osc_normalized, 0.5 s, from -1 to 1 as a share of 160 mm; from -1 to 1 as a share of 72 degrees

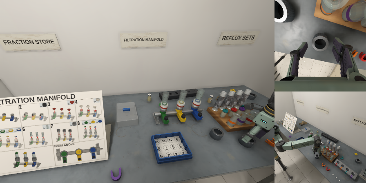R 494 -563 906, 0 0 -100, 31 -95 0, 72. Base. Camera 245 -7 1353, 83 -7 -55, -8 -100 0

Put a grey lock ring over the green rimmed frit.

[0.001, 0.000, -0.138, 0.000, 0.000, 0.000, -0.01, 0.000, 0.000, 0.000]
